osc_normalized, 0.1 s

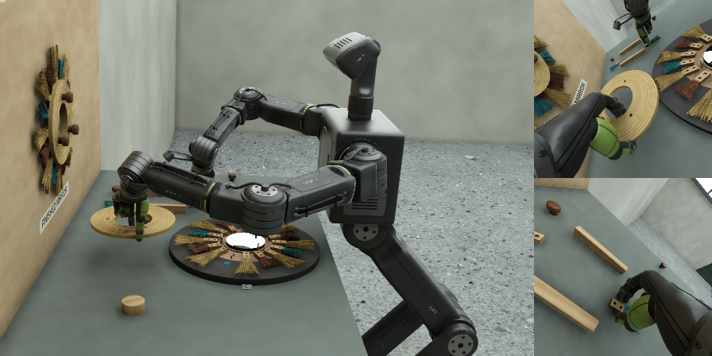R 448 -268 861, 1 0 -100, 8 -100 0, 20, tips 14 29 124, 23 64 125, 6 64 125, -10 40 66, -21 39 59. L 570 178 947, 1 -7 -100, -26 96 -7, 50, tips 15 -14 124, 23 -79 125, 6 -79 125, -10 -43 56, -22 -42 51. Base. Camera 382 1677 1580, -7 -95 -31, -100 6 6

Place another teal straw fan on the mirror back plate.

[0.000, 0.000, -0.009, 0.000, 0.000, 0.000, 0.58, 0.000, 0.000, 0.000, 0.000, 0.000, 0.000, 0.000, 0.000, 0.000, 0.000, 0.000, 0.000, 0.000, 0.000, 0.000, 0.000, 0.000, 0.000, 0.000, 0.000, 0.000, 0.28, 0.000, 0.000, 0.000, 0.000, 0.000, 0.000, 0.000, 0.000, 0.000, 0.000, 0.000, 0.000, 0.000, 0.000, 0.000, 0.000, 0.000, 0.000]
